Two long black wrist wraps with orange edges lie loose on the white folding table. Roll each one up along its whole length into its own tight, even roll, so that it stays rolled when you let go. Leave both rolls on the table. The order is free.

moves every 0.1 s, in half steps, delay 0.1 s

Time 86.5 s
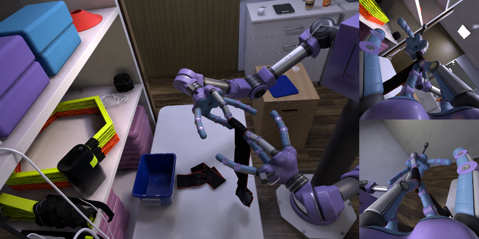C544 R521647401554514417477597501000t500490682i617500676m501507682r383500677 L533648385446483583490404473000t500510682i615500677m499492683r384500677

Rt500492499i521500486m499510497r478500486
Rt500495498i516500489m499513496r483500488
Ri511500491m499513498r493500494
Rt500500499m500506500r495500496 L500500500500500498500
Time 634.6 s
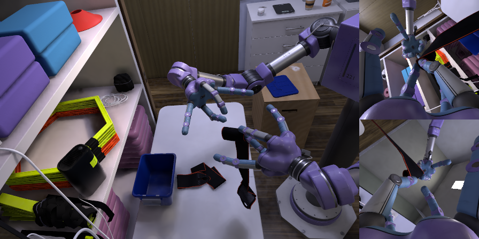C544 R516641406554513417507401489022t500480679i646500657m500521679r354500657 L530639381446514583529596503000t500511682i616500677m501492683r384500677

hold
hold
hold
hold
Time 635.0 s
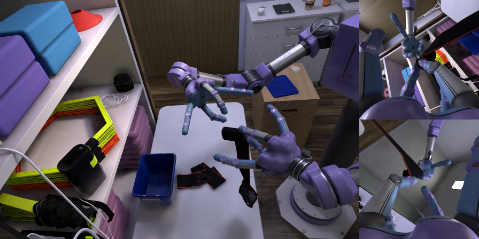C544 R516641406554513417507401489022t500480679i646500657m500521679r354500657 L530639381446514583529596503000t500511682i616500677m501492683r384500677

hold
hold
hold
hold
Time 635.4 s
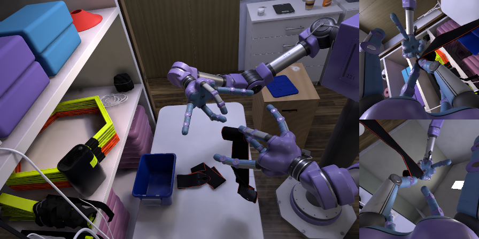C544 R516641406554513417507401489022t500480679i646500657m500521679r354500657 L530639381446514583529596503000t500511682i616500677m501492683r384500677

hold
hold
hold
hold
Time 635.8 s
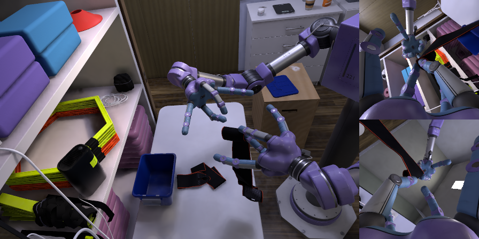C544 R516641406554513417507401489022t500480679i646500657m500521679r354500657 L530639381446514583529596503000t500511682i616500677m501492683r384500677

hold
hold
hold
hold
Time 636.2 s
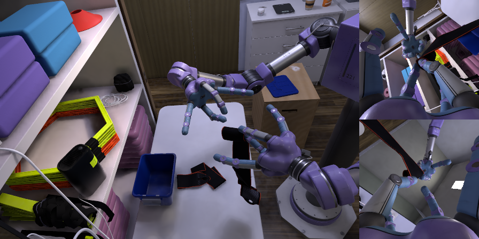C544 R516641406554513417507401489022t500480679i646500657m500521679r354500657 L530639381446514583529596503000t500511682i616500677m501492683r384500677

hold
hold
hold
hold
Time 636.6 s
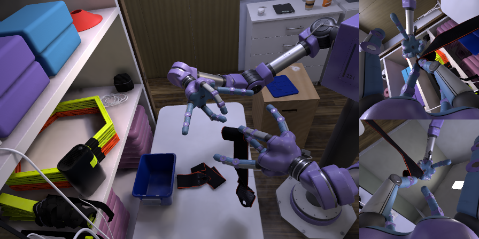C544 R516641406554513417507401489022t500480679i646500657m500521679r354500657 L530639381446514583529596503000t500511682i616500677m501492683r384500677

hold
hold
hold
hold
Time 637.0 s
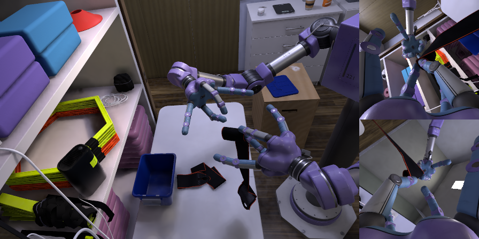C544 R516641406554513417507401489022t500480679i646500657m500521679r354500657 L530639381446514583529596503000t500511682i616500677m501492683r384500677

hold
hold
hold
hold
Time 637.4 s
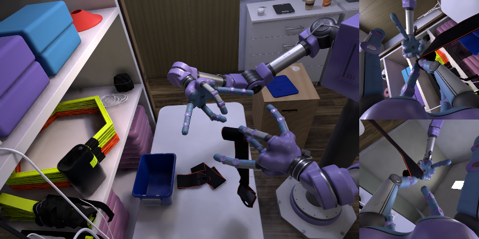C544 R516641406554513417507401489022t500480679i646500657m500521679r354500657 L530639381446514583529596503000t500511682i616500677m501492683r384500677

hold
hold
hold
hold
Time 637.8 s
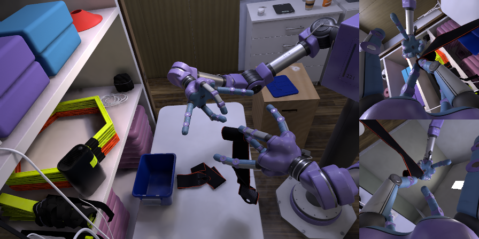C544 R516641406554513417507401489022t500480679i646500657m500521679r354500657 L530639381446514583529596503000t500511682i616500677m501492683r384500677

hold
hold
hold
hold
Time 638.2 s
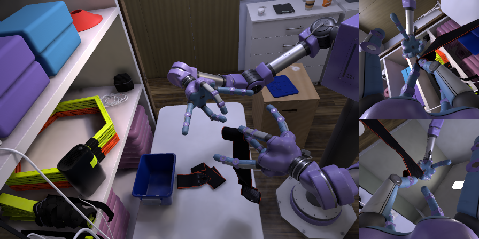C544 R516641406554513417507401489022t500480679i646500657m500521679r354500657 L530639381446514583529596503000t500511682i616500677m501492683r384500677

hold
hold
hold
R496508498498500504500t500498500m500502500
R492518495495500508500
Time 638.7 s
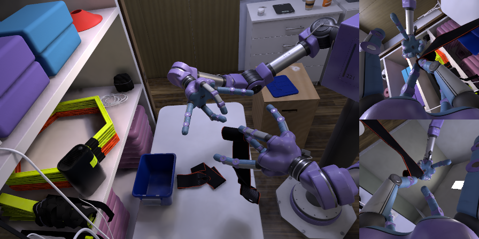C544 R516641406554513417507401489022t500480679i646500657m500521679r354500657 L530639381446514583529596503000t500511682i616500677m501492683r384500677

R491530487491498513500t500498500
R492540479489498517500
R496538476491498515500
R498528480493498511500
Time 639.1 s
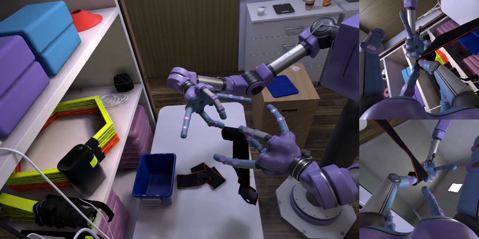C544 R514646404554513417514401493025t500478679i646500657m500522679r354500657 L530639381446514583529596503000t500511682i616500677m501492683r384500677

R501514488496500506500
hold
hold
hold
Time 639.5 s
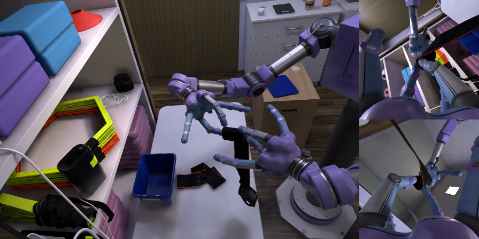C544 R514651400554513417521402498026t500477679i646500657m500523679r354500657 L530639381446514583529596503000t500511682i616500677m501492683r384500677

hold
hold
hold
hold
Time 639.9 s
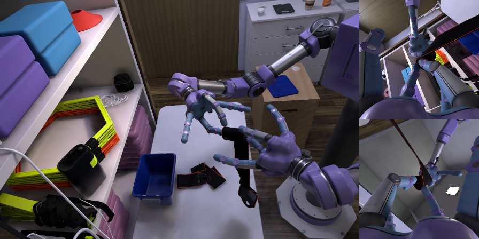C544 R514651400554514417521402498026t500477679i646500657m500523679r354500657 L530639381446514583529596503000t500511682i616500677m501492683r384500677

hold
hold
hold
hold
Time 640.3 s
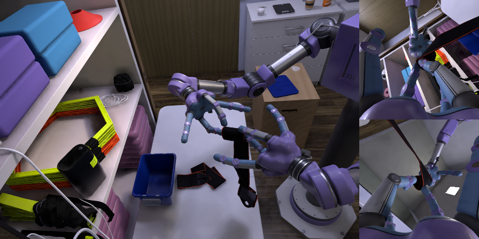C544 R514651400554514417521402498026t500477679i646500657m500523679r354500657 L530639381446514583529596503000t500511682i616500677m501492683r384500677

hold
hold
hold
hold
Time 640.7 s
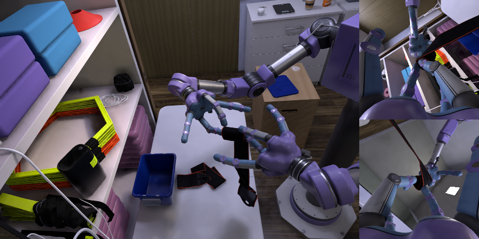C544 R514651400554514417521402498026t500477679i646500657m500523679r354500657 L530639381446514583529596503000t500511682i616500677m501492683r384500677

hold
hold
hold
hold
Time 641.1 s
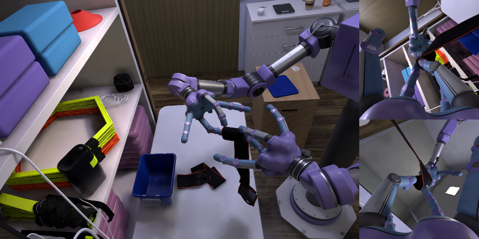C544 R514651400554514417521402498026t500477679i646500657m500523679r354500657 L530639381446514583529596503000t500511682i616500677m501492683r384500677

hold
hold
hold
hold
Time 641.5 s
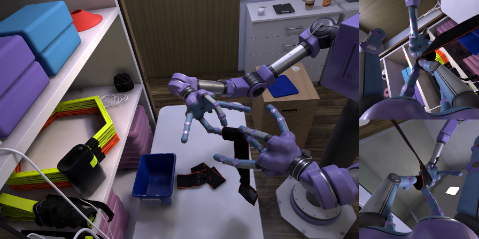C544 R514651400554514417521402498026t500477679i646500657m500523679r354500657 L530639381446514583529596503000t500511682i616500677m501492683r384500677

hold
hold
hold
hold
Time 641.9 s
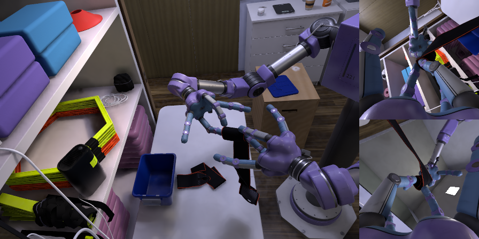C544 R514651400554514417521402498026t500477679i646500657m500523679r354500657 L530639381446514583529596503000t500511682i616500677m501492683r384500677

hold
hold
hold
hold
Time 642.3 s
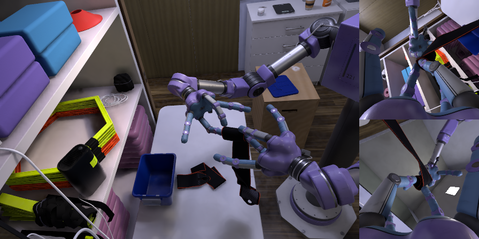C544 R514651400554514417521402498026t500477679i646500657m500523679r354500657 L530639381446514583529596503000t500511682i616500677m501492683r384500677

hold
hold
hold
hold
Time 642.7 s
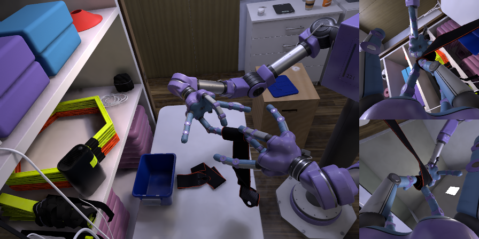C544 R514651400554514417521402498026t500477679i646500657m500523679r354500657 L530639381446514583529596503000t500511682i616500677m501492683r384500677

hold
hold
hold
hold
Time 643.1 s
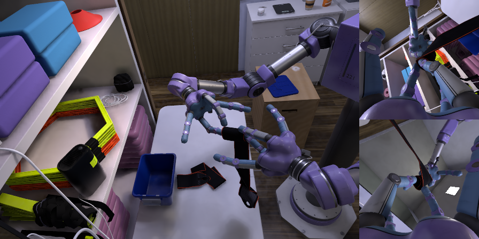C544 R514651400554514417521402498026t500477679i646500657m500523679r354500657 L530639381446514583529596503000t500511682i616500677m501492683r384500677

hold
hold
hold
hold
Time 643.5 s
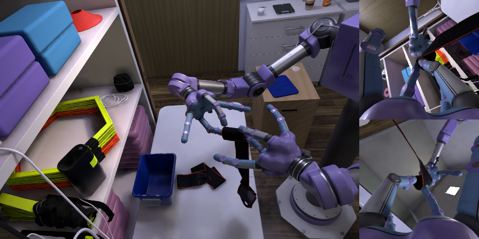C544 R514651400554514417521402498026t500477679i646500657m500523679r354500657 L530639381446514583529596503000t500511682i616500677m501492683r384500677

hold
hold
hold
hold
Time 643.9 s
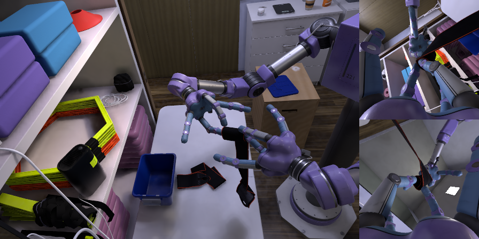C544 R514651400554514417521402498026t500477679i646500657m500523679r354500657 L530639381446514583529596503000t500511682i616500677m501492683r384500677

hold
R502490480
R507482463
R513480465
R514486477 L500500500
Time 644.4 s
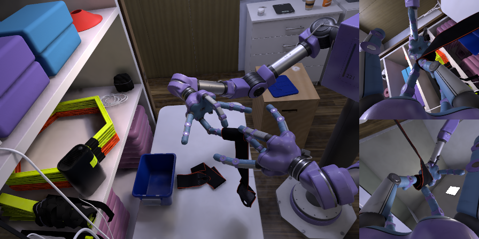C544 R515649397554514417521402498026t500477679i646500657m500523679r354500657 L530639381446514583529596503000t500511682i616500677m501492683r384500677

R515486485
R515488487
R513492489
R509494493
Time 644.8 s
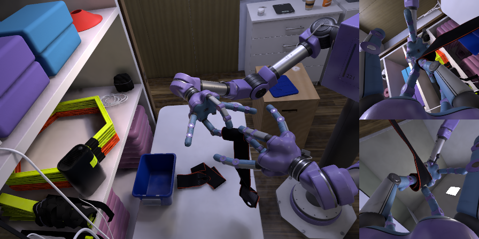C544 R518646392554514417521402497026t500477679i646500657m500523679r354500657 L530640381446514583529596503000t500511682i616500677m501492683r384500677

R504492502
R501490508502500498500
R501484514504500496500
R503478518504500494500
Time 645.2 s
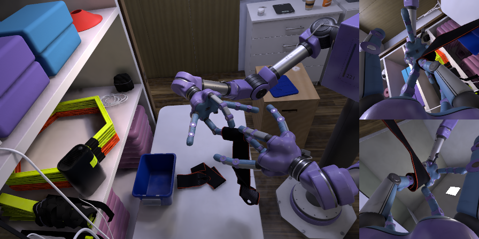C544 R519644392554514417521402497026t500477679i646500657m500523679r354500657 L530639381446514583529596503000t500511682i616500677m501492683r384500677

R505474518504500494500
R505476516504500494500
R507480509504500494500
R506484506
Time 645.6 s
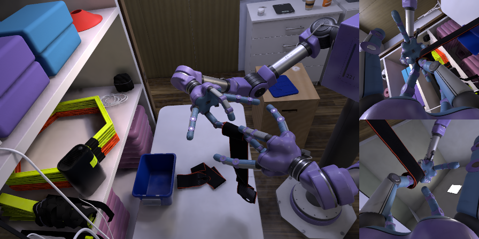C544 R520639396554514417516401494026t500477679i646500657m500523679r354500657 L530639381446514583529596503000t500511682i616500677m501492683r384500677

hold
R500498502
hold
hold
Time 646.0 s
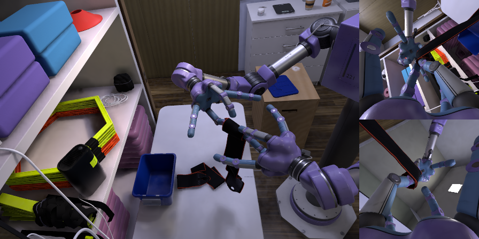C544 R521637397554514417515401493026t500477679i646500657m500523679r354500657 L530639381446514583529596503000t500511682i616500677m501492683r384500677

hold
hold
hold
hold
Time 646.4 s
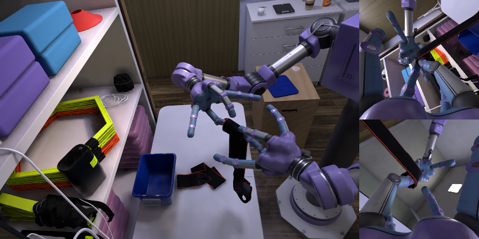C544 R521637397554514417515401493026t500477679i646500657m500523679r354500657 L530639381446514583529596503000t500511682i616500677m501492683r384500677

hold
hold
hold
hold
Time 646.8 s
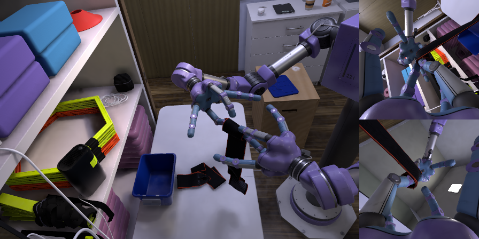C544 R521637397554514417515401493026t500477679i646500657m500523679r354500657 L530639381446514583529596503000t500511682i616500677m501492683r384500677

hold
hold
hold
hold
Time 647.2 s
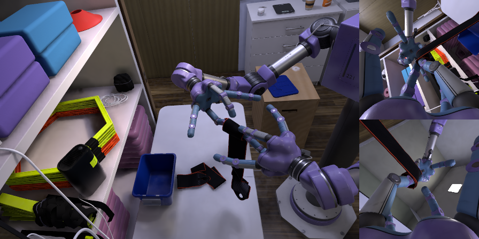C544 R521637397554514417515401493026t500477679i646500657m500523679r354500657 L530639381446514583529596503000t500511682i616500677m501492683r384500677

hold
hold
hold
hold
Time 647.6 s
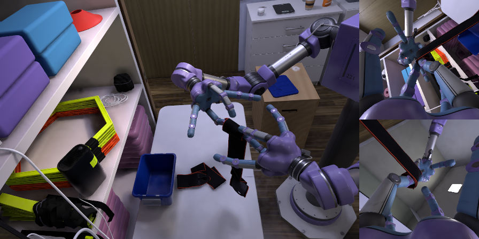C544 R521637397554514417515401493026t500477679i646500657m500523679r354500657 L530639381446514583529596503000t500511682i616500677m501492683r384500677

hold
hold
hold
hold
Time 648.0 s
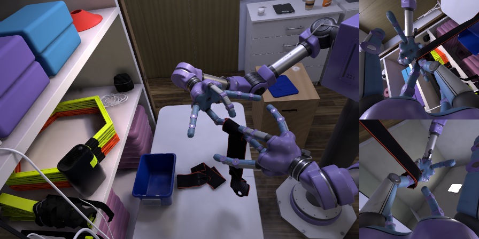C544 R521637397554514417515401493026t500477679i646500657m500523679r354500657 L530639381446514583529596503000t500511682i616500677m501492683r384500677

hold
hold
hold
hold
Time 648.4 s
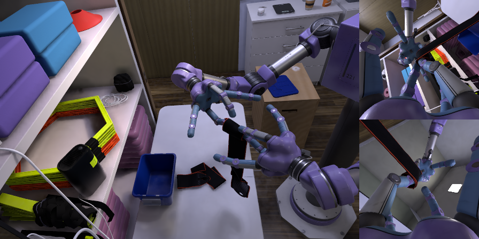C544 R521637397554514417515401493026t500477679i646500657m500523679r354500657 L530639381446514583529596503000t500511682i616500677m501492683r384500677

hold
hold
hold
hold
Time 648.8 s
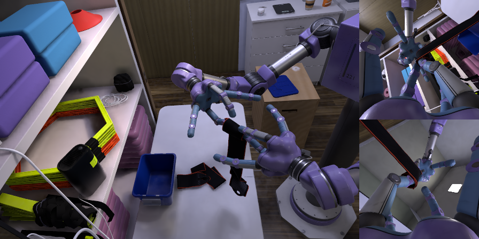C544 R521637397554514417515401493026t500477679i646500657m500523679r354500657 L530639381446514583529596503000t500511682i616500677m501492683r384500677

hold
hold
hold
hold
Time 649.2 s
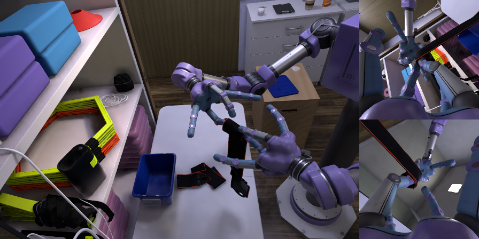C544 R521637397554514417515401493026t500477679i646500657m500523679r354500657 L530639381446514583529596503000t500511682i616500677m501492683r384500677

hold
hold
hold
hold
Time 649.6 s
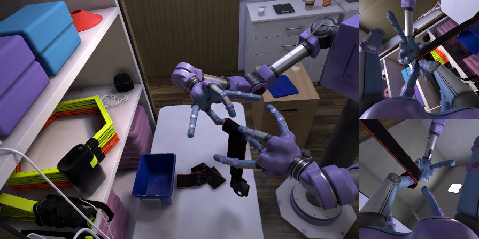C544 R521637397554514417515401493026t500477679i646500657m500523679r354500657 L530639381446514583529596503000t500511682i616500677m501492683r384500677

Rt500501499
hold
hold
hold
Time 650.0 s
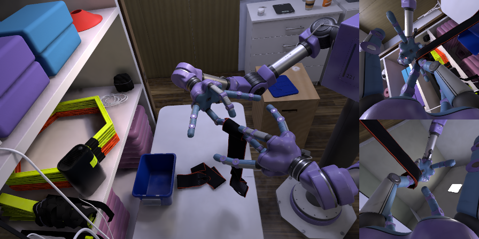C544 R521637397554514417515401493026t500478678i646500657m500523679r354500657 L530639381446514583529596503000t500511682i616500677m501492683r384500677

hold
hold
hold
hold
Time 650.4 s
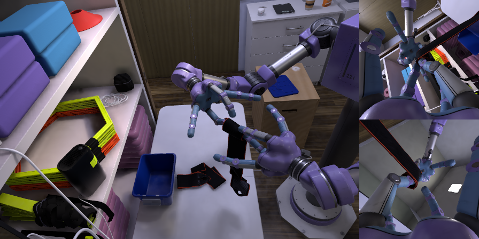C544 R521637397554514417515401493025t500478678i646500657m500523679r354500657 L530639381446514583529596503000t500511682i616500677m501492683r384500677

Rt500500501
hold
R500500500502502498500
R500498500507502489500
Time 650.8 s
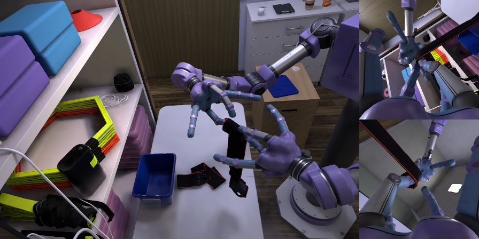C544 R521637397554514417515401493026t500477679i646500657m500523679r354500657 L530639381446514583529596503000t500511682i616500677m501492683r384500677

R500500500512504479500t500506500m500495500
R498500498516504475500
R496502498516504477500t500506499m500495500
R496504500509502485500t500507499m500494500
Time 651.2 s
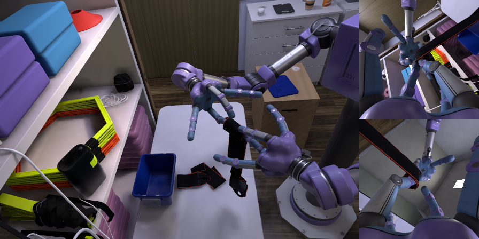C544 R521637397554513417502401485019t500481680i646500657m500520679r354500657 L530639381446514583529596503000t500511682i616500677m501492683r384500677

R498506502m500494500
R498506504t500505500m500494500
R498506504t500505500m500494500
R498506504t500505500m500494500
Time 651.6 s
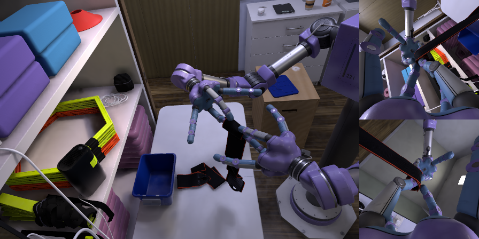C544 R520638397554513417495402481006t500488679i646500657m500514679r354500657 L530639381446514583529596503000t500511682i616500677m501492683r384500677

R498506504t500506499m500493499
Rt500507499m500491500
R500504502t500507499m500491499
Rt500507496i499500501m500490495r501500501
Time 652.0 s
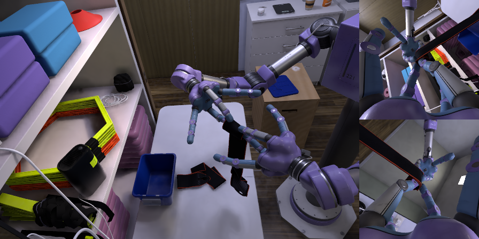C544 R520639398554513417495402481001t500490681i646500657m500511682r354500657 L530639381446514583529596503000t500511682i616500677m501492683r384500677

Rt500512493i495500504m500483492r504500504
Rt500514492i493500506m500480491r507500506
Ri492500506r508500507
Ri492500506r508500506
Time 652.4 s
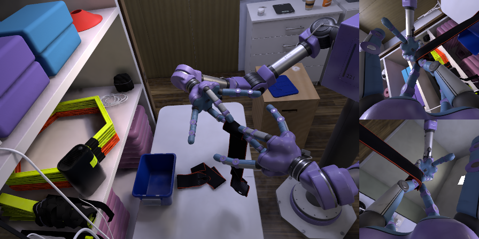C544 R520640398554513417495402481000t500490682i642500661m500510683r357500660 L530639381446514583529596503000t500511682i616500677m501492683r384500677

Ri492500506r508500506
Ri492500505r508500506
Ri492500505r508500505
Ri492500505r507500505
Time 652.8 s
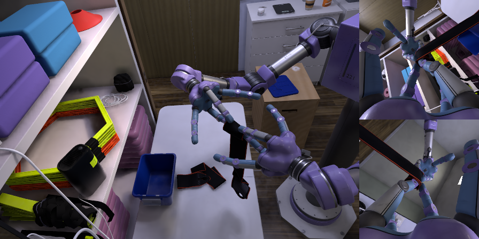C544 R520640398554513417495402481000t500489682i633500668m500509683r366500668 L530639381446514583529596503000t500511682i616500677m501492683r384500677

R500500500502500498500i492500505r504500502 L500500500502500498500
R498502498511502485500i491500505r504500502 L498502498511498485500
R496504496522506468500i492500504r500500499 L494502496522494468500
R494504494536510447500 L492504495532490445500
